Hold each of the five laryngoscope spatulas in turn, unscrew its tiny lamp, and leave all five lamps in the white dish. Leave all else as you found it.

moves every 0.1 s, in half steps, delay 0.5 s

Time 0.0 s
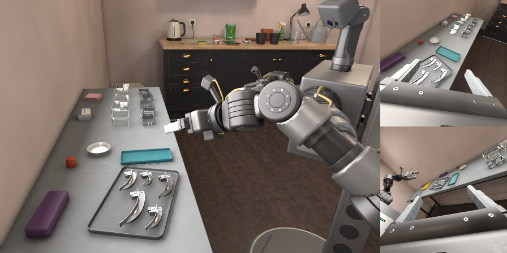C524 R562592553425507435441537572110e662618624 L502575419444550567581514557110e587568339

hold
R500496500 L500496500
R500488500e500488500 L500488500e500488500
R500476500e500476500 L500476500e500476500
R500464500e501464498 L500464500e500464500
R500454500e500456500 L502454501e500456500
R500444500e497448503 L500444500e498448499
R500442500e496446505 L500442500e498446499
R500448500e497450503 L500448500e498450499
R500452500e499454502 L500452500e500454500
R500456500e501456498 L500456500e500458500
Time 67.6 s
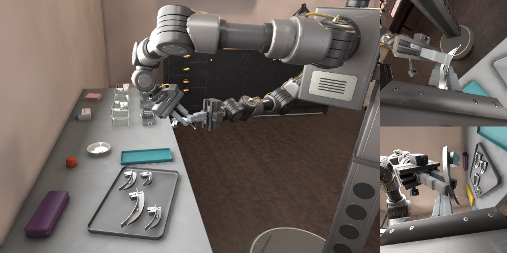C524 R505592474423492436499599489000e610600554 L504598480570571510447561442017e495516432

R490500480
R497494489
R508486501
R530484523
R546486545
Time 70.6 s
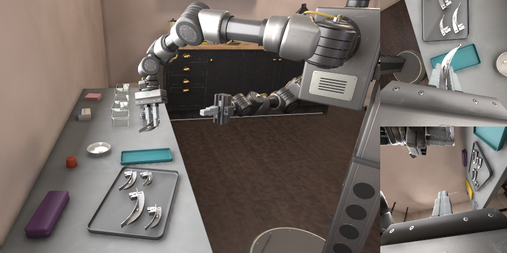C524 R516590483426492434501599487000e619603565 L468607484504590456412524541017e506515478

Re499496502 L427528503504568501500e480532453
L423532502504570501500e480538451
L423534504504568501500e485542457
L425530502502564501500e490544467
L436528502502558501500e494542473
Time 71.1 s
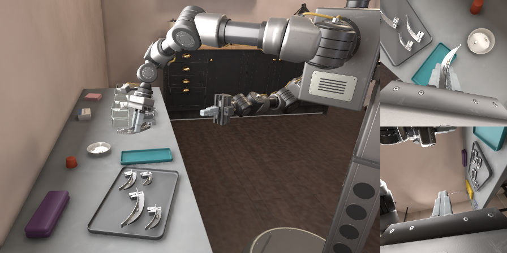C524 R516590483426492434501599487000e618603565 L453613485480591464443519580017e503519472

L449522500502546501500e497538482
L462514500502532501500e500530494
L478508501502518501500
hold
L498500499500502500500
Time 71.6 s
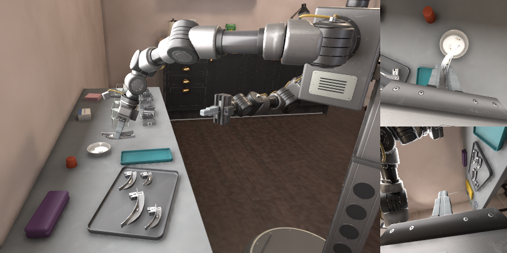C524 R516590483426492434501599487000e618602565 L433621486465592484500517598017e500530462

hold
hold
hold
L501510498504498493500
L499518496509498484500
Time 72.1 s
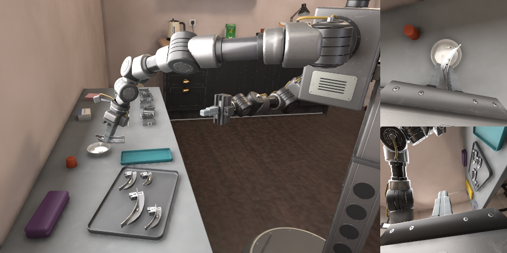C524 R516590483426492434501599487000e618603565 L426624487462592492520516597017e500534461

L498522493512498483500
L498514499511498485500
L499510502519498487500e505524497
L501504504527498488500e482490458
L500504500533496490500
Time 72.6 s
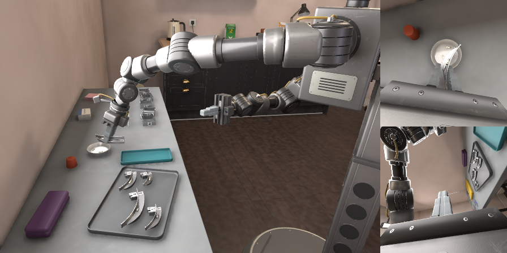C524 R516590483426492434501599487000e618603565 L426624486464593493520515597017e501535462

L500506500531496489500
L499504502521496494500
hold
hold
hold
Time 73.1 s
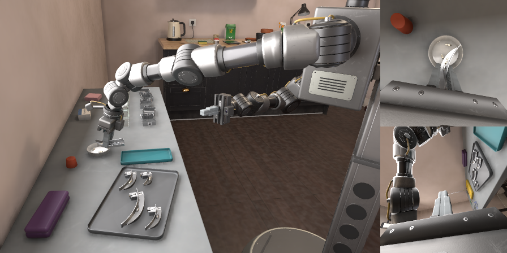C524 R516590483426492434501599487000e618602565 L426628486477597509519496598017e502542462

hold
hold
hold
L501498498
hold
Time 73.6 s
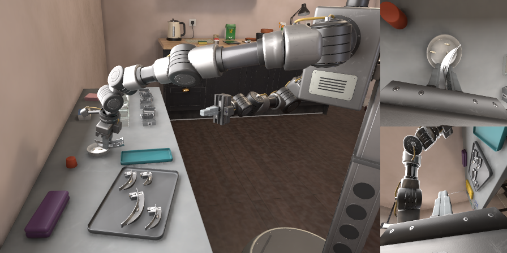C524 R516590483426492434501599487000e618602565 L426629486480596520516483597017e501543458

hold
hold
hold
L503472497501496498500
L512450489499490497500
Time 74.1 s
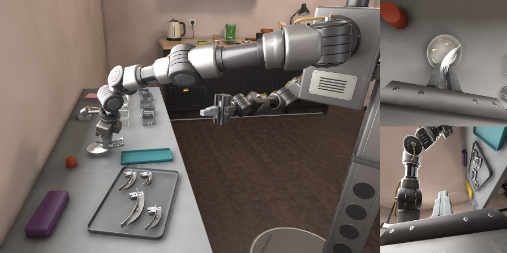C524 R516590483426492434501599487000e618602565 L426629486480596520516484597017e501543458

L533450471496474499500
L556470453494460500500e475456373
L569480439491446501500
L577488429491436501500
L584496425490432499500
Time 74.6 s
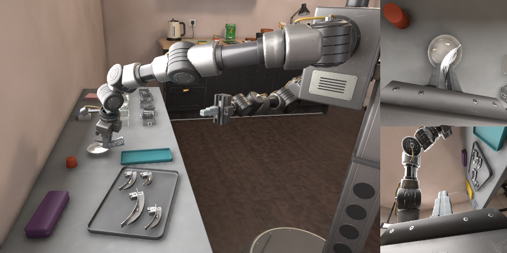C524 R516590483426492434501599487000e618602565 L426625485480596519513484598017e498537453

L589502422488428498500e504496444
L592504421488426498500e504494461
L595506418487426500500e502484475
L597506418488426498500e501474485
Re497506501 L597508417488424498500e498466493
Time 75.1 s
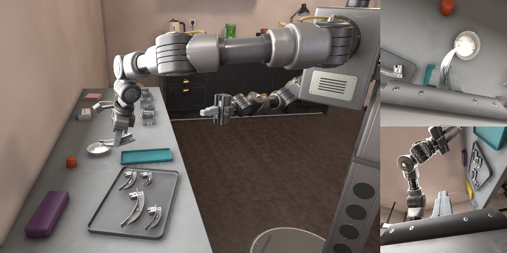C524 R516590482426492433501599487000e618602565 L441620472474596504474489596017e496530429

Re497506501 L596508420488424498500e499466497
Re498508499 L596512420488426498500e498470499
L591514425488430498500e500482494
L587520430488436498500e502502488
R500500500 L566536446490450499500
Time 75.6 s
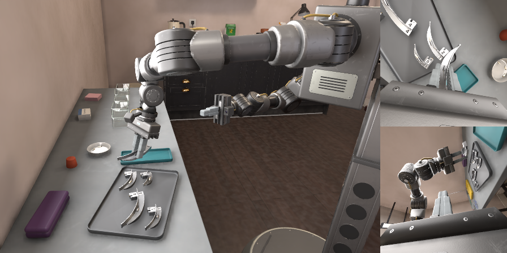C524 R516590483426492434501599487000e619602565 L463620453479596480423496563017e497527418

L537554470494472498500
L515558488498488499500
L504546499500496500510
L502526501500500500504
L502510501
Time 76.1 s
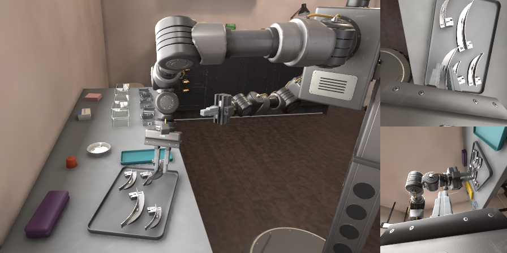C524 R516590483426492433501599487000e618602565 L485624435496593463401499511017e497522415

L503502499500500500500
hold
hold
hold
hold
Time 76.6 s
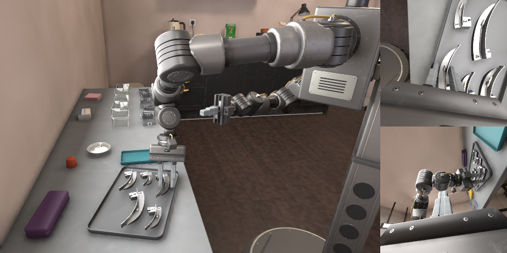C524 R516590483426492434501599487000e618602565 L488634433499592461400500502027e497529417

hold
L499500502
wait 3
L502472501
L495448503500502500503
L461440508500506500500
L424450513498510499505
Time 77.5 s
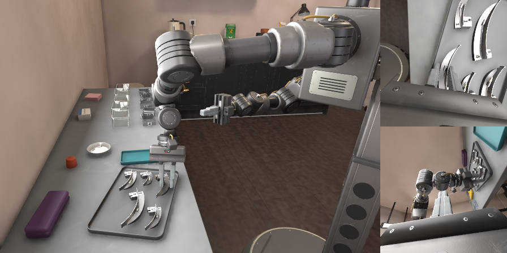C524 R516590483426492434501599487000e618602565 L488635433499592461400500502021e497530417

L393470517496512501500e492478550
L386490519496514501500
L399500517496512501500
L426504513497510501500
L460514506
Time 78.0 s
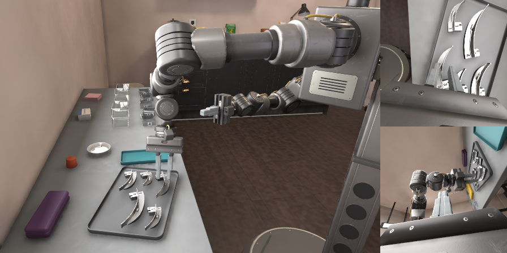C524 R516590483426492434501599487000e618602565 L484626434498592461400500505026e497525415

L485522501
L498522499
L500514500
hold
hold
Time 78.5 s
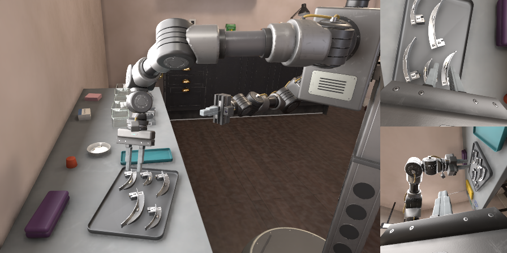C524 R516590483426492434501599487000e618603565 L460624437495591459401501514026e495525430

hold
L500512500
L500524500497498501500
L500530500
L500528500
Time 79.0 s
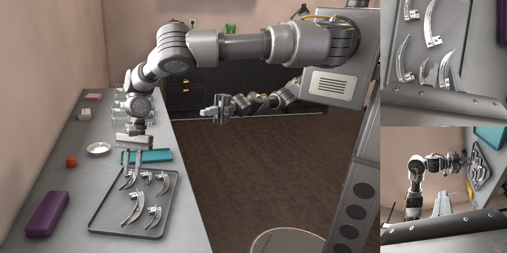C524 R516590483426492434501599487000e618603565 L460627437494591459401500514026e495527431

L500522500
L500518500
hold
hold
hold
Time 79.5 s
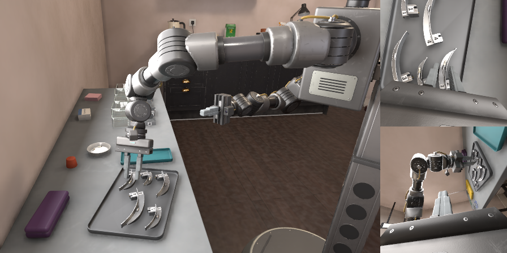C524 R516590483426492434501599487000e618603565 L460632437494591458401500513026e495530433

L500502500500500500474
hold
hold
hold
hold
hold
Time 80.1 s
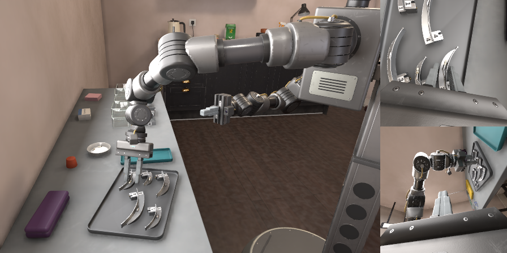C524 R516590483426492434501599487000e618603565 L460634437494591458401500513026e496533434

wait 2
L500476500
L503446503
L518416516502490501500
L537404534501478498500e499428504
Re499498502 L559410558501462496500e500422538
L576424574498452493500e503426560
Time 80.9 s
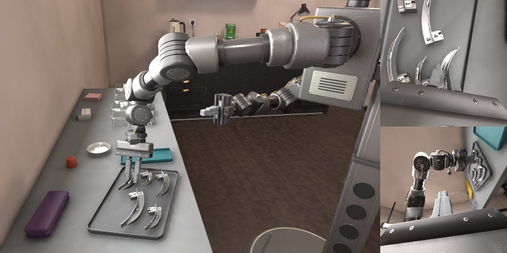C524 R516590483426492434501599487000e618603565 L460634437494591458401500514016e496533434

L588438584500446487500e507442568
L590444585502444482500e509448560
L588452582507444473500e508466545
L585458579511446466500e507474530
R497502497498500499500 L581466573516450459500e502494507
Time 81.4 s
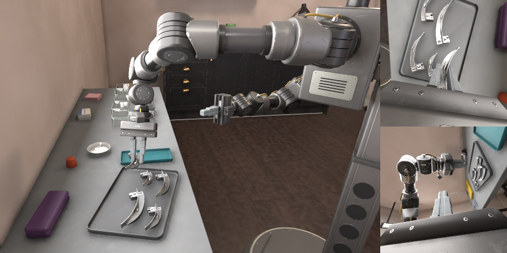C524 R516590482426492434501599487000e618602565 L468615445502591459400501496016e495515436

R492502493497500501500 L572472568521456456500
R482502484 L566480562525462456500
R474502477499500502500 L558484553529466457500
R471502473 L546486541527472463500
R473502474 L530490529520478471500
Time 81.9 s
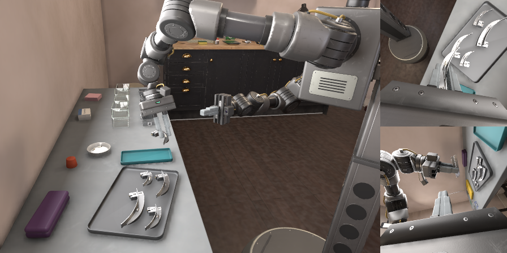C524 R516590483426492434501599487000e618602565 L489603466537588471414521453016e497507445

R482500484 L517494518512488483500
hold
hold
hold
hold
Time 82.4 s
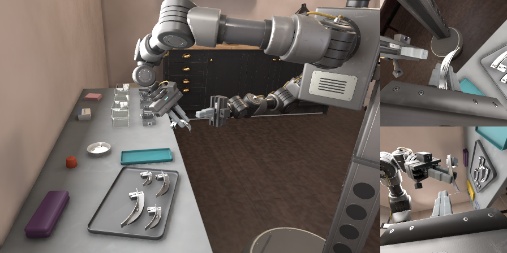C524 R510591478426490434500599486000e613601559 L503598478568573503443557441016e495515437

hold
hold
R501502498
hold
hold
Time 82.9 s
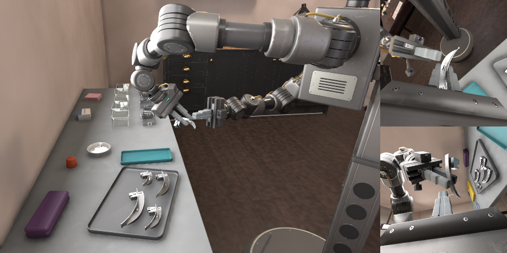C524 R509591477426490434500599486000e612601559 L504598480572569508448562441016e495516436

hold
R489504494502504501500
R479508489503508503500
R482510490
R491510495502502501500
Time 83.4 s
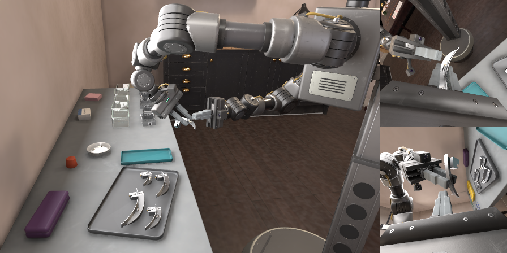C524 R509591476426490434500599486000e612601558 L504598480572569508448562441016e495516436

R494514498
R491518495
R487524489
R484530486
R482532485
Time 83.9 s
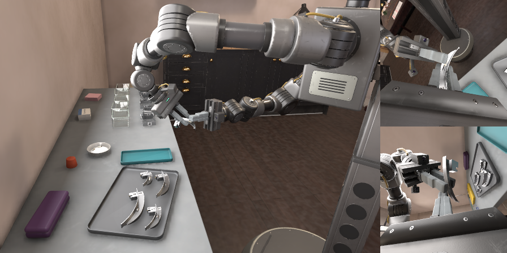C524 R506593475424490436498599487000e611601555 L504598480572569508448562441016e495516436

R481534487
R485534493
R489528496
R496514501
R501498504
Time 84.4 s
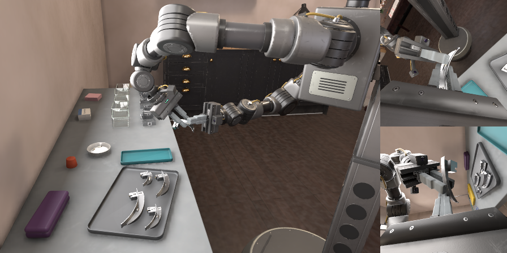C524 R503595472424488436496599486000e609600551 L503600479570571508446560441016e495516435

R504488506
R508482509
R518486516501500498500
R528494524
R522510516
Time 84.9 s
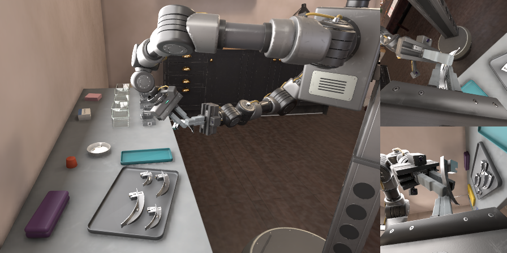C524 R503594472424489436496599487000e608600551 L503599480570571508446560441016e495516435

R504516501
R482510484
R470504475
R479496482
R498490499
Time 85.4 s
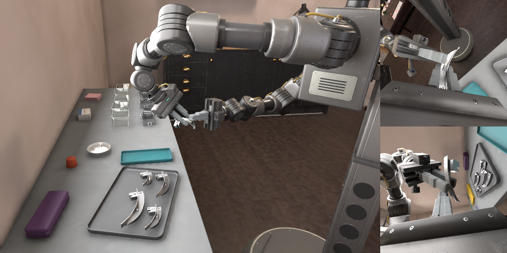C524 R507593476423491436498599488000e612601556 L504598480572569508448562441016e495516436

R518490516
R528496524
R518508515
R502516501
R481510481
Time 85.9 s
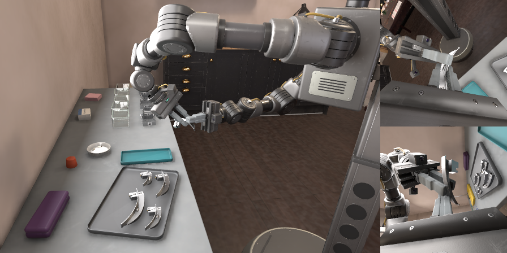C524 R503593473424491436498599488000e609600553 L504598480572569508448562441016e495516436

R471504473
R480496483
R498490499
R518490516
R528494524
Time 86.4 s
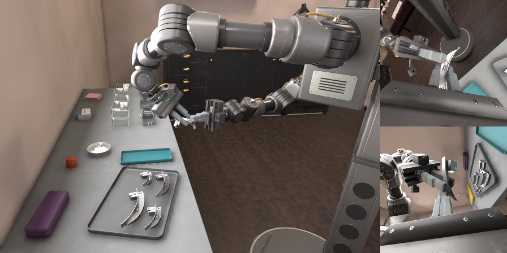C524 R506593475424490436498599488000e612601555 L504598480571569508447561441016e495516436

R520510515
R500516500
R480512483
R470504475
R480496483
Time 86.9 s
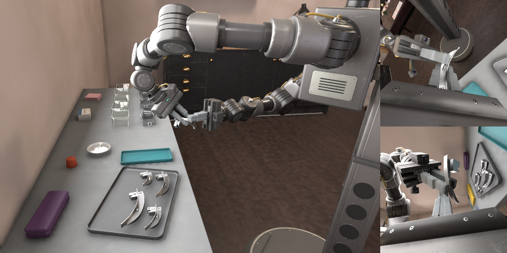C524 R505592474423491436498599488000e610600554 L504598480572569508448562441016e495516436

R498488499
R518490516
R528496524
R518510515
R503516499
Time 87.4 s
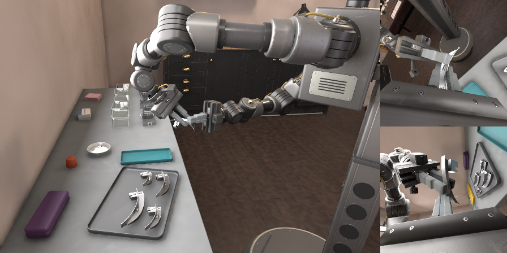C524 R504593472424490436498599488000e610600553 L504598480571570508447561441016e495516436

R488512485
R484506480
R484504478
R490502480
R497492489
